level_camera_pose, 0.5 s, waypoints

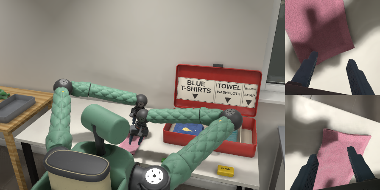R -77 1061 1467, -30 95 6, -93 -28 -22, 50. L -69 1062 1672, -17 98 12, -64 -20 74, 50. Base. Camera 1146, -1 44 90, 100 3 0
R481765617470595506407472478050 L483766668483598512436480574050 B500500500

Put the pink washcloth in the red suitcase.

R484763622485599503429492430050 L468764666503600500484500599050
